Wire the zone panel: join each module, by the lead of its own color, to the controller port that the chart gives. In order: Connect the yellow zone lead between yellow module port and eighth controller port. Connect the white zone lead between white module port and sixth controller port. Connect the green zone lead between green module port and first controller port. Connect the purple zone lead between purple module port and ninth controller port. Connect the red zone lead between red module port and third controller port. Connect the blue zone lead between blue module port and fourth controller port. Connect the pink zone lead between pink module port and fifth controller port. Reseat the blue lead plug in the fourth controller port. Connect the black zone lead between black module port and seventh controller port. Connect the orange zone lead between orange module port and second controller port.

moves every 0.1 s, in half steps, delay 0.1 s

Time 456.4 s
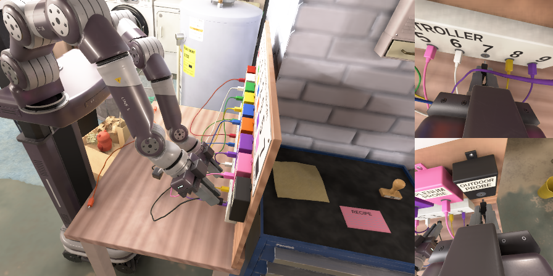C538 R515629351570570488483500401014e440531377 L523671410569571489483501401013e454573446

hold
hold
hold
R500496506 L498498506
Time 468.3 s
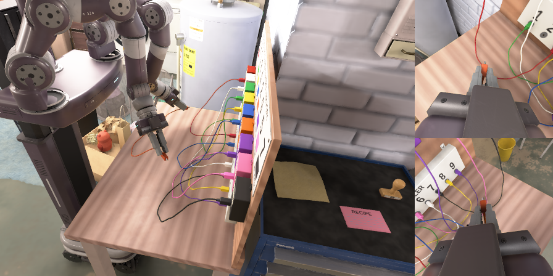C538 R475642408546571446424500435013e439533434 L484662508564571530542501409014e458552488

R562462529500464498500 L541482465500538500500
R560462527500464498500 L543484465500538500500
R562460527500464500500 L553490465500538500500
R562464527502466500500 L565498465500536500500
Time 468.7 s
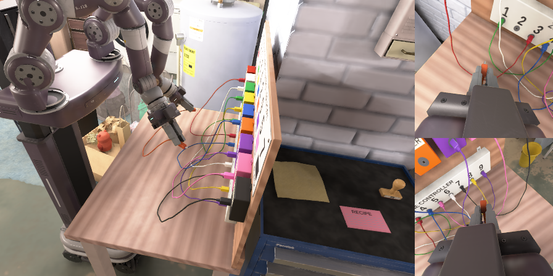C538 R489634415559571460444500417013e437527430 L494659501570571511515500401013e459549494

R570468523502466500500 L581512467500532500500
R574474519500468500500 L593522470498528500500
R578484513500472498500 L596530472498522500500
R578492505500476498500 L594532478500516500500
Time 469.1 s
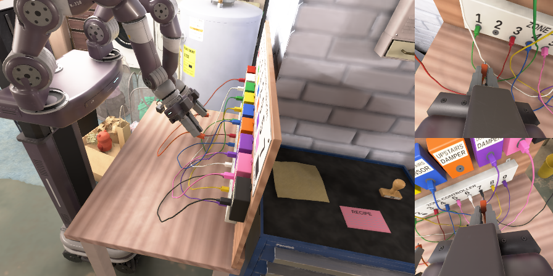C538 R505628420566571476466500406013e439526424 L512662494570571494492500400013e464554498

R574498501502480500500 L588530481500512500500
R568504499502482500500 L578526483
R556504497500486498500 L560520487500502502500
R540502497500492498500 L542514491
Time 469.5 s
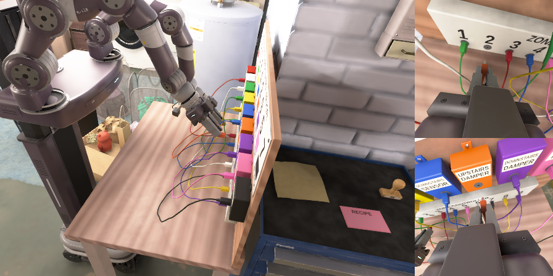C538 R521628420569571486480500402013e445530420 L531669490570571489484500401013e470563497

R520500498502496500500 L522506494
R504500500
hold
hold
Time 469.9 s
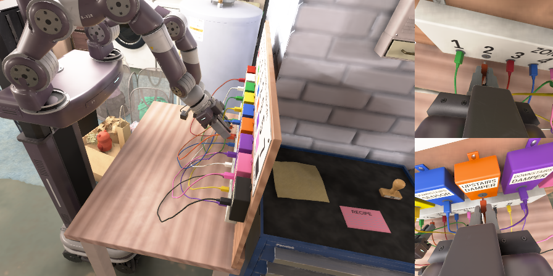C538 R526629420570571489484501401013e446531419 L536671489569571489484500401013e471564497

hold
hold
hold
R498496498 L502498498
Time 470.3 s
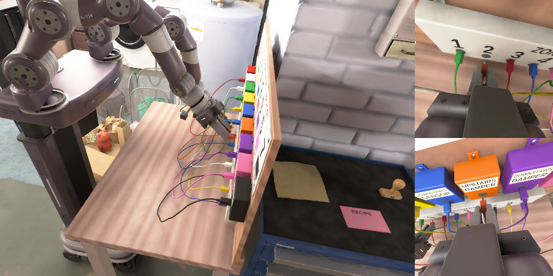C538 R526629420570571489483501401013e446532419 L536671489569571489484500401013e471564497

R498494496 L506498496
L508498496
R500498498 L510498496
R504498498 L512496498
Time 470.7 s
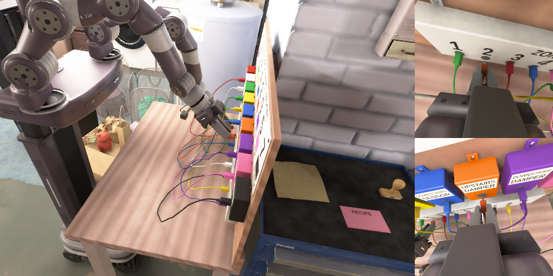C538 R526628420570571489483501401013e446531419 L538671488569572489484500401013e471565497

R510498496 L512496498
R512498496 L512498498
R514496496 L516498496
R524498494 L528498494
